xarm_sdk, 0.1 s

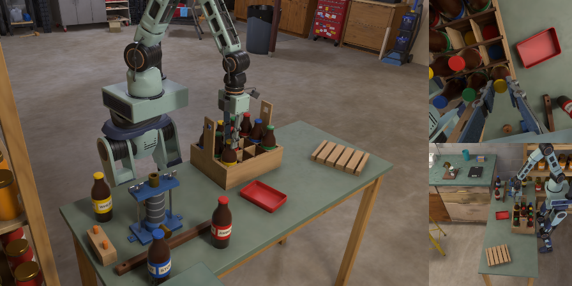R 408 87 176, 0 0 -100, 99 -13 0, 27. Base. Camera 1118 -751 779, -60 64 -49, 71 70 5
arm.set_servo_cartesian([408.4, 86.7, 175.7, 179.8, -0.2, 82.3])
arm.set_gripper_position(169)
base.move(0.0, 0.0, 0.0)

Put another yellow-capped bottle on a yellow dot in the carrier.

arm.set_servo_cartesian([407.6, 86.2, 173.7, 179.4, -0.5, 82.3])
arm.set_gripper_position(355)
base.move(0.0, 0.1, 0.0)
